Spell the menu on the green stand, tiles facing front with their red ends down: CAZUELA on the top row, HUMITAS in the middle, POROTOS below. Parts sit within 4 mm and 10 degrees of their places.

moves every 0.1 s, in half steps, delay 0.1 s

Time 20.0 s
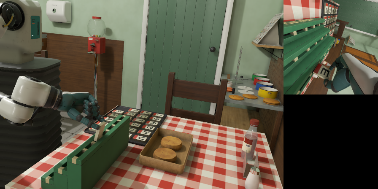C517 R472581421587541472528506596019t516522625i514569625m506545563r490543556l478542551e356554445

R478518503499502469500t501509498
R475522503494500465500t501508498
R481518505494502475500t501510498i501491498
Rt501508499i502493499m500500499
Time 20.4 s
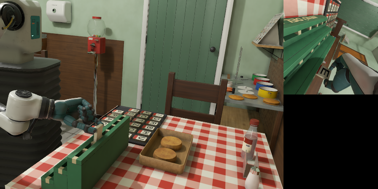C517 R468585421593524471529502596019t516523624i514569625m506545563r490543556l478542551e350559448

R499498502
Rm500501500
Rm500500501
Rt500504499i500496499
R498496503t500499500i500499500m500499500
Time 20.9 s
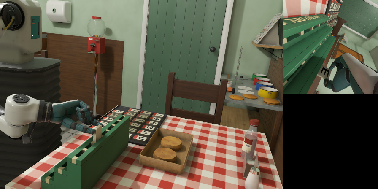C517 R468585421593522470530502595019t517523625i515570626m506545564r490543556l478542551e350559448

R495492504t500498500i500502500m500500499
R491488505t500496500i500504500
R482480507498500499500t499492500i500509500m500500502r500499502l500499501
R474474510t499493500i500507500m500499506r500498505l500500503
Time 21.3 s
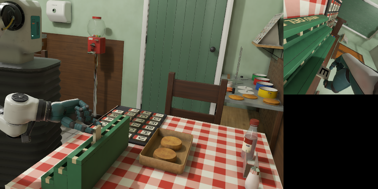C517 R467583421593522470530502595026t516519625i515574626m506545563r490543556l478542551e347557446

R472474516500498500500t499496500r500499504l500499503
R478478526502498504500t499500500m500500506r500497504l501498506
R488488541505496509500m500500506r500498504
R499498560509494515500l500500503
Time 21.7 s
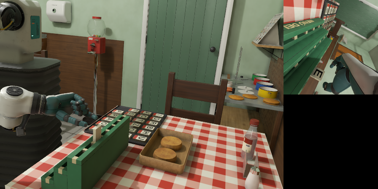C517 R462580425593525472529502596031t515515625i515579626m506544571r490540562l479539557e340549442

R507508576512492520500l500500502
R513512588514490524500m500500501r500500502
R515518595516490528500m500500501
R518522598516490528500l501500501
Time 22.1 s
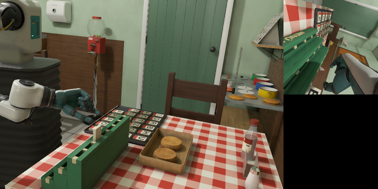C517 R464583442589541480523497597031t515515625i515579626m506544574r490539565l478539559e342552444

R520524602517492531500r500501501
R523524607515492532500
R527524612515492537500
R527524615516494538500
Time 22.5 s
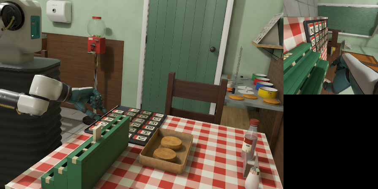C517 R468589462580560489519491598031t515515625i515579626m506544574r490540566l479539560e351563451

R527524615515496539500
R526524616514498541500
R526524616512498540500
R524522615512498540500
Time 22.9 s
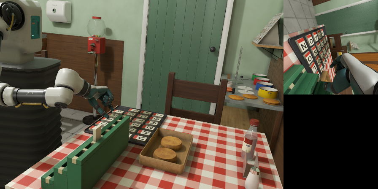C517 R473595484561579497521488597031t515515625i515579626m506544574r490540566l479539560e366573464

R524522615511498541500
R524522615509500540500
R523522617509502540500
R520522617508502542500
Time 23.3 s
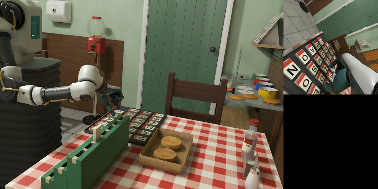C517 R477601507538592503524487596031t515515625i515579626m506544574r490540566l479539560e382579482

R519520619507502541500
R519520619507502541500
R516520619507502541500
R514520619505502539500
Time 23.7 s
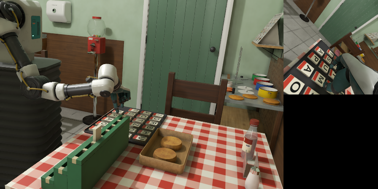C517 R480606529511599507528490595031t515515625i515579626m506544574r490540566l479539560e396577500

R510522617503502538500
R508524607503502532500
R504524589502502527500
R501526567501502521500
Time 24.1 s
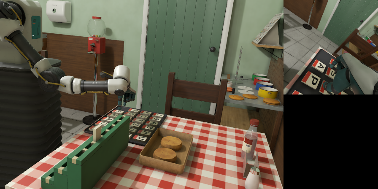C517 R481611550488599508531496595031t515515625i515579626m506544574r490540566l479539560e405571513

R498528544502502514500
R500534523501502506500
R498530509
hold
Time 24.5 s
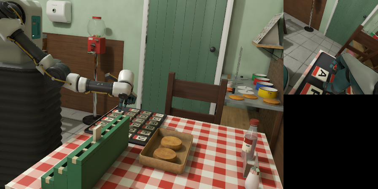C517 R481618556482598509532498595031t515515625i515579626m506544574r490540566l479539560e408568516

hold
hold
R499512502t500505500i500494500
R499524502
R497520500t500505500
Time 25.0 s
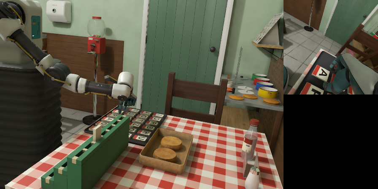C517 R481620556482598509532497595028t515517625i515576626m506544574r490540566l479539560e408568516

R499506502t500505500i500494500
R496502502i500494500
Rt500505500i500494500
Rt500506500i500494500
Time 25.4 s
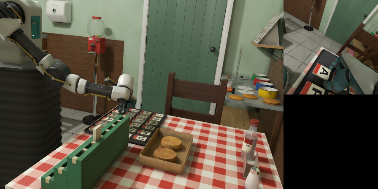C517 R481622556482598509533498595022t515520625i515569626m506544574r490540566l479539560e408568516

Rt500506499i500495499
Rt500513497i501489497m500500497r500500498l500500498
Rt501519495i503484495r500500497
Rt501520495i503483495m500500497l501500497
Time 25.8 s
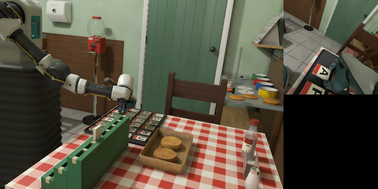C517 R481622556482598508532498595019t516521625i515567625m507544572r490540564l479539558e408568516

R498492503t501520495m500500497r500500497
R499478502500500500500i502483495m500500497r500500497l501500498
R499466489500500497500t501517497i501485496m500500497l500500498
R498462470499498494500t501511498i500490498m500500497r500500497l500500498
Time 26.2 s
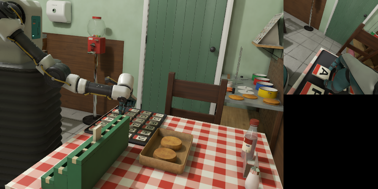C517 R481619555483598508532498595019t515522624i516567626m507544569r490540561l479540556e408569516

R495464445499498489500t501510498i500492498m500500497l500500498
R494462419499496484500m500500497r500501497l500501498
R489462400499496482500m500500497l500501498
R488462392499494479500t501511498i502489497l500501498
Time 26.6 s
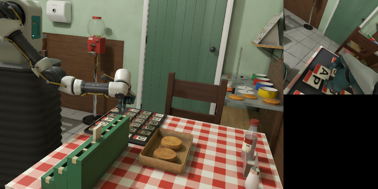C517 R480612541492599508530495595019t515522624i515568626m507544565r490541558l479540553e403572508

R483464391497494478500t501513498i502487497m500501498r500501499
R482466390497496475500t501515497i502485496r500501499l500501499
R480466388496496476500t501517496i502484495l500501499
R479466387496496476500t501518496i502482495r499501499
